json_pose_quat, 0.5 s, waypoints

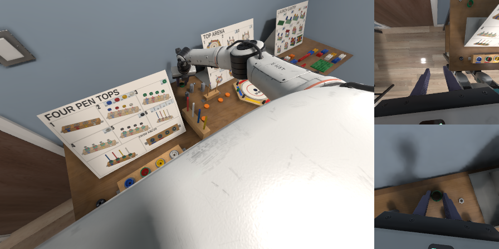R 705 -393 20, 40 -15 -90, -36 -93 0, 40. L 340 411 309, 0 0 -100, 11 -99 0, 44. Base. Head -34 57. Camera 128 -40 557, 45 -31 -83, -57 -82 0
{"right": {"position": [0.705, -0.393, 0.020], "rotation": [0.041, 0.959, -0.177, 0.218], "gripper": 0.040}, "left": {"position": [0.340, 0.411, 0.309], "rotation": [0.001, -0.998, -0.057, 0.000], "gripper": 0.044}, "base": [0.000, 0.000, 0.000], "head": [-0.601, 0.986]}

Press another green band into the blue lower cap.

{"right": {"position": [0.704, -0.394, 0.040], "gripper": 0.000}, "head": [-0.599, 0.986]}
